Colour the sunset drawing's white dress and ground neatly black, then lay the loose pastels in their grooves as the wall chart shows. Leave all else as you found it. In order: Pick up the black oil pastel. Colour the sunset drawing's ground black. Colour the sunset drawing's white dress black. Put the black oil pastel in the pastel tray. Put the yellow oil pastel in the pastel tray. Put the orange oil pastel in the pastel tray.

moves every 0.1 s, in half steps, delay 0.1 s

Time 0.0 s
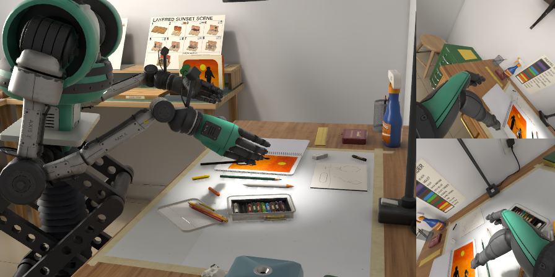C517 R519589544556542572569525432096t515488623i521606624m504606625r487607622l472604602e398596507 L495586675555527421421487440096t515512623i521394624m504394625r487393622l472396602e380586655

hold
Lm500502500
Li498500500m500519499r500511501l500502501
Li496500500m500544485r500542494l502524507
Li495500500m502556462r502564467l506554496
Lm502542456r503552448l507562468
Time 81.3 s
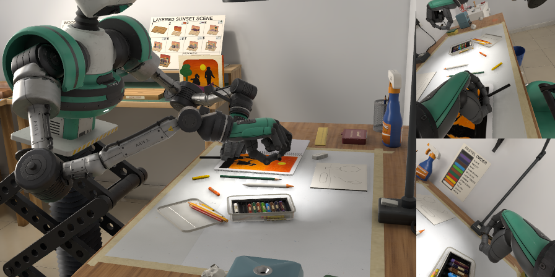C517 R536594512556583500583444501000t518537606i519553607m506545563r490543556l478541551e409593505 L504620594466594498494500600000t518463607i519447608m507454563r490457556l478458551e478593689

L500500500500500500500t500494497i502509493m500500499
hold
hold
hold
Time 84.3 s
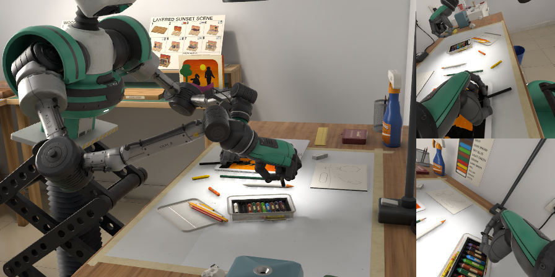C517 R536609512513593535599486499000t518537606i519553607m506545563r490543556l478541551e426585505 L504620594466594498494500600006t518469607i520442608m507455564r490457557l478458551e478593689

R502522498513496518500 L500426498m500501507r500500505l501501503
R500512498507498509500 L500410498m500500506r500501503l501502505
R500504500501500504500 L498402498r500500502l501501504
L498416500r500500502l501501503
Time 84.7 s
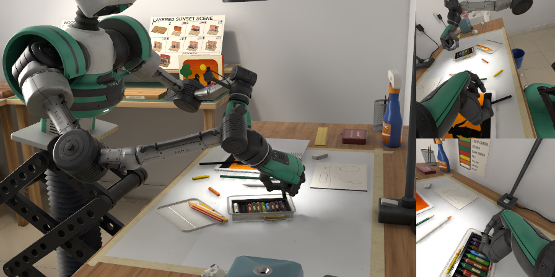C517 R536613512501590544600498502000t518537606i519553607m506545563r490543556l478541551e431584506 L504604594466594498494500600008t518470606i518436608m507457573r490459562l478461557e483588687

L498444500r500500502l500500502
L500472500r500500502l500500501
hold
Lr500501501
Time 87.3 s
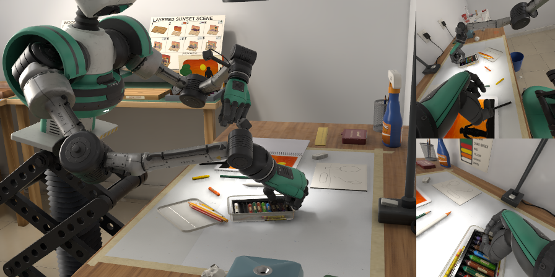C517 R538621515500590543600498503000t517537606i519553607m506545563r490543556l478541551e432586509 L504594594466594498494500600008t518470606i518436608m507457574r490460566l479461559e486586685

hold
R500496500t501511495i503487489 L496512485501496494500t499503500i499497500
R500494500t500501499i500498499 L491526466504492488500
Rt500499500i500501500 L484540443507484479500t500502500
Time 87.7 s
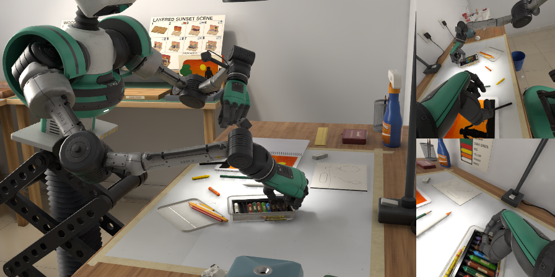C517 R538621515500590543600498503000t517536606i519553608m506545563r490543556l478541551e433585509 L503596591470595499491499600012t517472606i517434608m507457574r490460566l479461559e486587684

R500496500t500499500i500501500 L481552426509478469500
R498496500t500498501i500502500 L477562424508474463500
R498494500t500498500i499502500 L476564434505474464500
R498480500t500496501i499504499 L481556455504482472500
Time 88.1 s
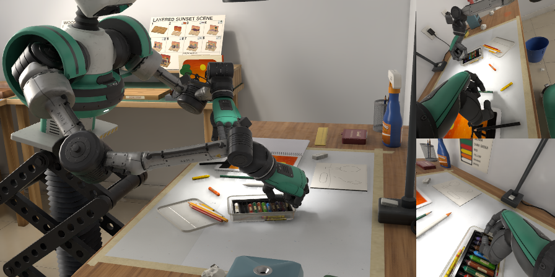C517 R538620514500590544600499503002t517533607i519556608m506545563r490543556l478541551e432585509 L499610574494600500472498596012t517472606i517433608m507456574r490460566l479461559e484591677

R494460499498500498500m500500501r500500501l500500501 L490542474501488482500
R482438495491506491500t500499500i499505500m500499505r500499502l500500503 L496524489
R469424491482514483500t501501499m500498507r500498506l500499503
R455416487476520474500m500498508r500499504l501498505 L498500502500500498500
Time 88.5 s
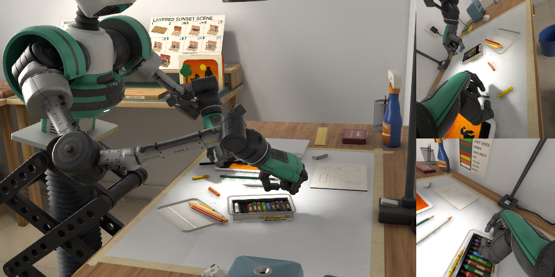C517 R534606513511593534599489496006t517532607i518561608m506544568r490541560l478541554e426585504 L498614572500600500468500595012t517472606i517433608m507456574r490460566l479461559e482594675

R444418485471524467500i500501500m500500506l501499503
R438428485469526461500m500500502r500498503l500500503
R435438486470524459500m500500502r500498503l500500502
R435448486472524459500m500500502r500499503
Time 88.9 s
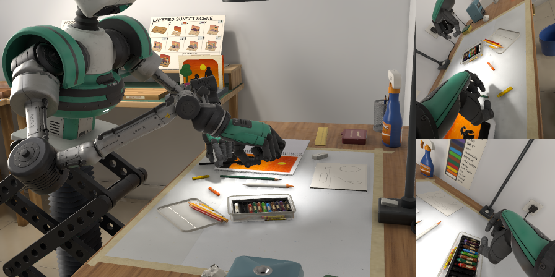C517 R522591509542591508590460485005t518532606i518562608m507543573r490539564l478540558e404586498 L498614572500600500468500595012t517472606i517433608m507456574r490460566l479461559e482594675

R436454484474524458500r500500502l501500501e401522515
R436464482476524458500l501500501
R438474481477522462500r500501501
R450486480484516471500
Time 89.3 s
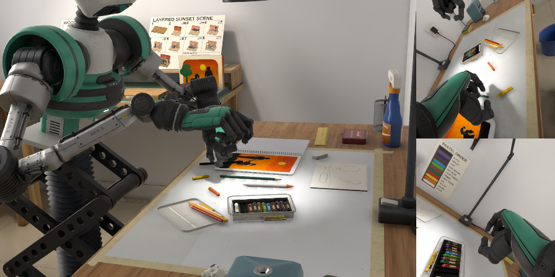C517 R510583505565574486572433481005t518532606i518562608m507543574r490540565l479540559e384592504 L498614572500600500468500595012t517472606i517433608m507456574r490460566l479461559e482594675

R464494484489510480500l500499501
R481500489494506489500
hold
hold
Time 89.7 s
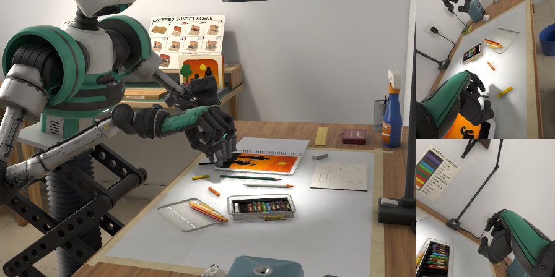C517 R507582503570569481566427481005t518532606i518562608m507543574r490540566l478539560e377597511 L498614572500600500468500595012t517472606i517433608m507456574r490460566l479461559e482594675

hold
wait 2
L490508497t500499500i500502499
L479516493t500494498i501506497m500500499r500500498l500500499
L471526492t500499500i500502500m500500501r500499500l501500500
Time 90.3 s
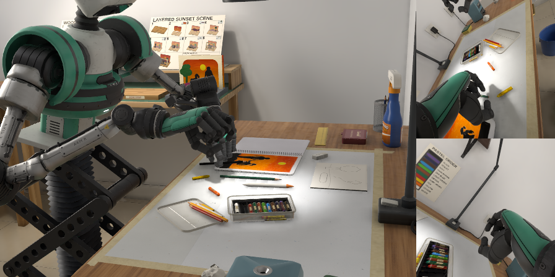C517 R507582503570569481566428481005t518532606i518562608m507543574r490540566l478539560e377597511 L496616572500600500468500595010t517471606i518435607m507457574r490460566l479461559e482595675

L471530492t501494498i501506498m500500499r500500498l500500499
L479528495500502500500t500501501i500499501m500500501r500500501l500500501
L488522498t500499500i500503500m499500500l501500500
L496514499t499502502i499497502l500500501
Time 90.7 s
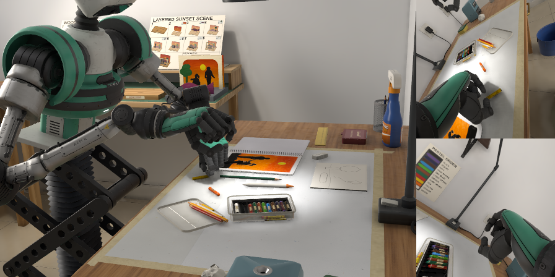C517 R507582503570569481566428481005t518532606i518562608m507543574r490540566l478539560e378597511 L492621570500600500469500595006t518468605i518438606m507457574r490460565l478461559e479597675

Lt500501501
hold
Lt500501500
hold
L500504502
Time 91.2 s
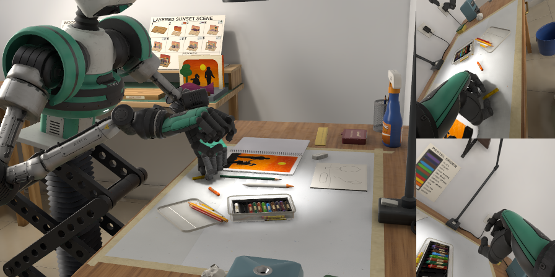C517 R507582503570569481566428481005t518532606i518562608m507543574r490540566l478539560e378597511 L491622570500600500469500595008t517470606i518436608m506457574r490460566l478461560e479597675

L500508502
L500510500
L500498500
Lm500500501
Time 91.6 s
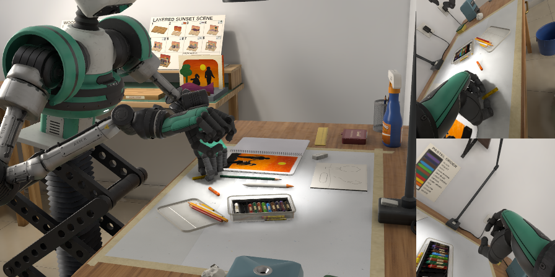C517 R506582503570569481566428481005t518532606i518562608m507543574r490540566l478539560e378597511 L492623570500600500469500595008t517470606i518437607m506457574r490460566l478461560e478597676

hold
hold
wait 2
L498500500t500498500i500503500
L496500499t500495500i501506500
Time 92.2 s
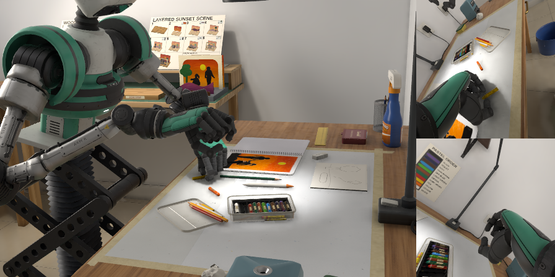C517 R507582503570569481566428481005t518532606i518562608m507543574r490540566l478539560e378597511 L492623570500600500469500595008t517469606i518436608m506457574r490460566l478461560e479597676

L494500499
L494500499i501506500
Li500506500
L496500499t500499500i500505500
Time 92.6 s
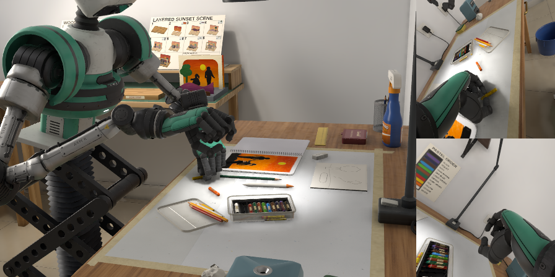C517 R507582503570569481566428481005t518532606i518562608m507543574r490540566l478539560e378597511 L491623570500600500469500595000t517465607i518444609m506457574r490460566l478461560e478598675

Lt500498500i501506499
Lt500501500i500502499
Lt501497498i501504497m500500498r500500498l501500499
L500502502t501498498m500500497r500500497l501500497
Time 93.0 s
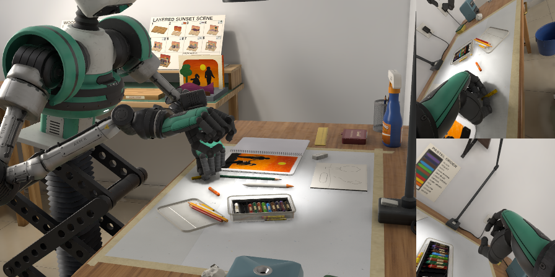C517 R507582503570569481566428481005t518532606i518562608m507543574r490540566l478539560e378597511 L490623570500600500469500595000t518465606i519446608m506457573r490460565l479461559e478598675

Lt501495497i501505498
Lt500495498m500500497r500500497
Lt500494498i501505498m500500497l500499498
Lt500493497i501506497m500500497r500499498
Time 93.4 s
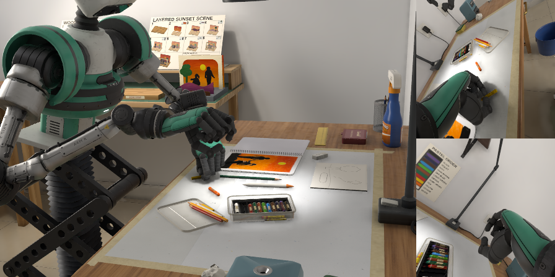C517 R507582503570569481566428481005t518532606i518562608m507543574r490540566l478539560e378597511 L490623570500600500469500595000t518464606i519446608m506457570r490460562l479461556e478598676

L498502500i501507496m500500497r500499498l500499498
L498500500t501492496i501508496r500499498l500499498
L500492500m500499498r500499498
L502482500t501491496i502509495m500499498r500499498l500499498
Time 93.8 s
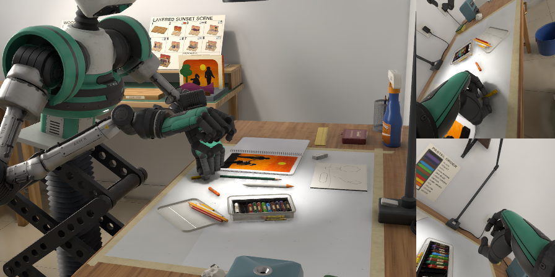C517 R507582503570569481566428481005t518532606i518562608m507543574r490540566l478539560e378597511 L490623570500600500469500595000t517464606i519447608m506456567r490459560l478459554e478598675

L502468498
L506458499500498500500t502490495i502510494m500499498r500499498l500500498
L516442502497488495500t501489494i500511493m500500498
L527430506493478491500
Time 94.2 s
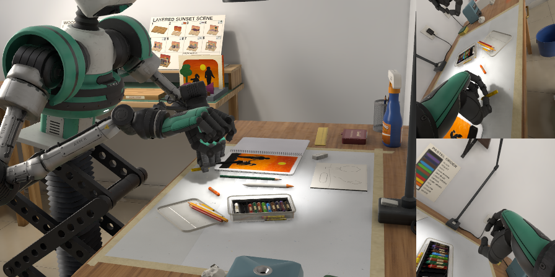C517 R507582503570569481566428481005t518532606i518562608m507543574r490540566l478539560e378597511 L492614571501600499465501594000t518464606i519447609m506455565r490458558l478459552e481596674

L539430510485468481500t502488494m500500498r499499498l500499499
L547438511478460474500
L549454513472456471500
L549464513466458473500
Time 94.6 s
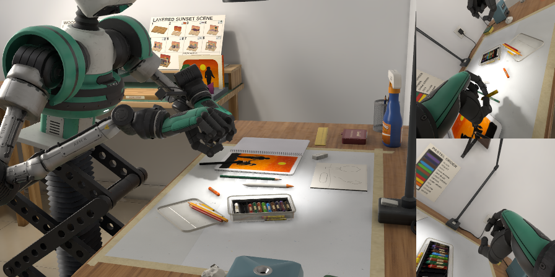C517 R507582503570569481566428481005t518532606i518562608m507543574r490540566l478539560e378597511 L502601572518597487443522579000t518464607i521447609m506455563r490457556l478458551e480596676

L551474514464460472500
L553480512463460474500
L557484513463458480500
L565486514461456488500
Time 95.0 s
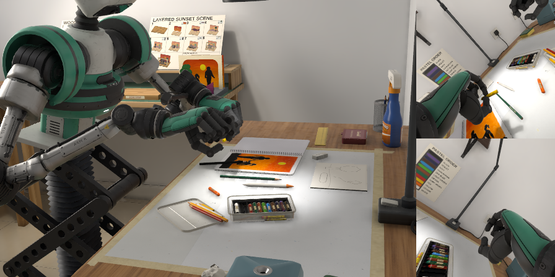C517 R507582503570569481566428481005t518532606i518562608m507543574r490540566l478539560e378597511 L516595575541585468427552544000t518464607i521447609m506455563r489457556l478458551e472601680

L572488517466452499500
L578488518473448508500e491518452
L582490516480446515500e506508432
L586494517483446522500e516500421
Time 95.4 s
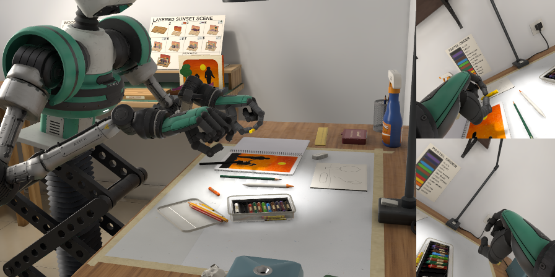C517 R507582503570569480566428481005t518532606i518562608m507543574r490540566l478539560e378597511 L534592578546583469413550504000t518464607i521447609m506455563r489457556l478458551e470605671

L588498519483448520500
L586502521483452516500e525486441
L572504517484462510500e533478469
L553504512488474502500e524482485
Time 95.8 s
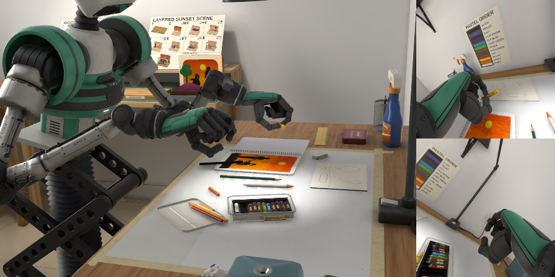C517 R507582503570569481566428481005t518532606i518562608m507543574r490540566l478539560e378597511 L550593582546585473412539471000t518464607i521447609m506455563r489457556l478458551e475602659

L529504508492486499500e511492494
hold
L500500500
hold
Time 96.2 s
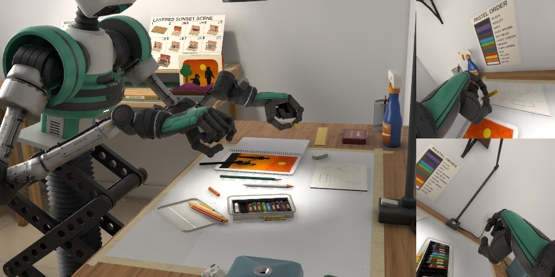C517 R507582503570569481566428481005t518532606i518562608m507543574r490540566l478539560e378597511 L553593582547584473414538467000t518464607i521447609m506455563r489457556l478458551e476601658

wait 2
B499498497
B497490487
B494479473
B490468459
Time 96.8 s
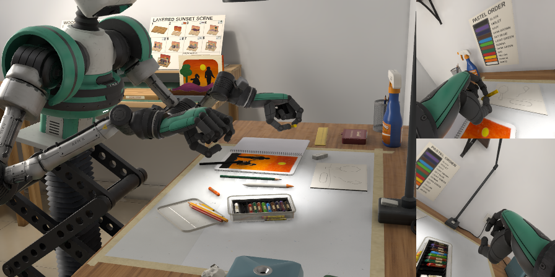C517 R503582499569569478566428480005t518532606i518562608m507543574r490540566l478539560e371597508 L551594577546584471413538469000t518464607i521447609m506455563r489457556l478458551e475601651

B487460449
B486457443
B486457443
B487461448
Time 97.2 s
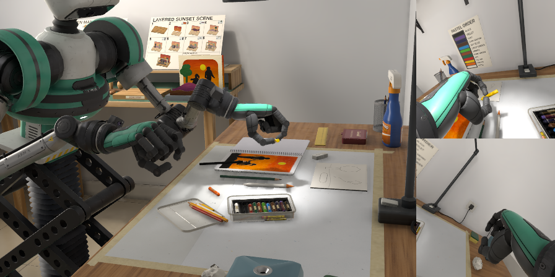C517 R472583468565569469562428469005t518532606i518562608m507543574r490540566l478539560e343597499 L531594538542584465409538483000t518464607i521447609m506455563r489457556l478458551e469601624

B490468458
Lt503488493i501512492 B493478471
B497489486
hold
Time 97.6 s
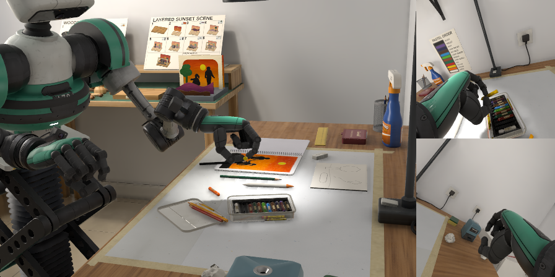C517 R447583451562569462558427463005t518532606i518562608m507543574r490540566l478539560e326597496 L514593514538584461408539493000t518464607i519447609m506455563r489457556l478458551e463601609

Li502511493
hold
hold
L498508498507500505500
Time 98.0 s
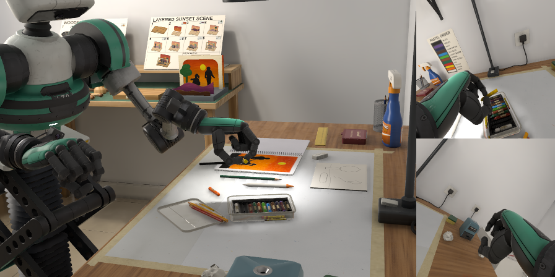C517 R448582451561569461558428463005t518532606i518562608m507543574r490540566l478539560e327597496 L515594514538584460408538493000t519464607i519447609m506455563r489457556l478458551e463601609

L502518500514498512500e516484488
L504526499523498520500e527472480
L505530497531498525500e523468465
L503534494538498530500
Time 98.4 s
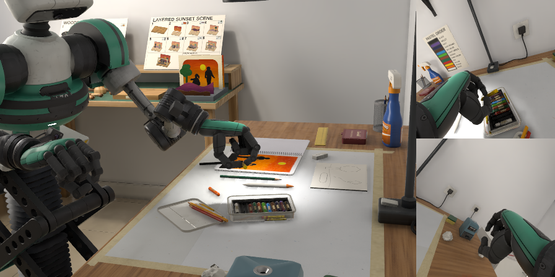C517 R448582451561569461558428463005t518532606i518562608m507543574r490540566l478539560e327597496 L515598514529592472404529497000t519464607i519447609m506455563r489457556l478458551e467596604

L503534494540496530500
L503534496538496530500
L503534496534498527500
L503528496527500520500
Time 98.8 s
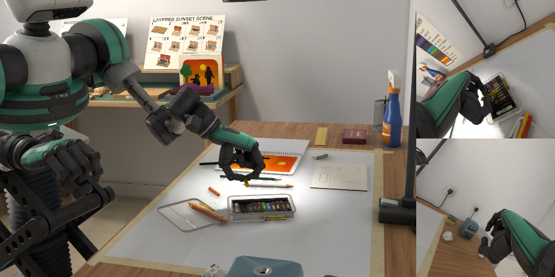C517 R448582451561569461558428463005t518532606i518562608m507543574r490540566l478539560e327597496 L515608514506600503400506501000t519464607i519447609m506455563r489457556l478458551e468589592

L502520498518500513500
L502510500509498507500
hold
hold
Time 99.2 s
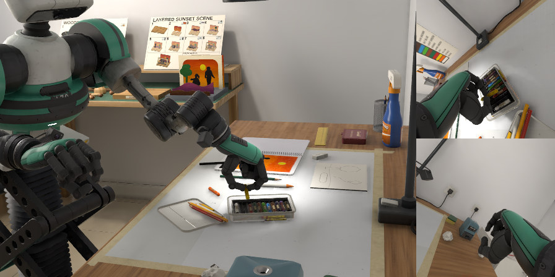C517 R448582451561569461558428463005t518532606i518562608m507543574r490540566l478539560e327597496 L515611514500599512400500501000t519464607i519447609m506455563r489457556l478458551e468586588

hold
hold
L496514497
L493528493
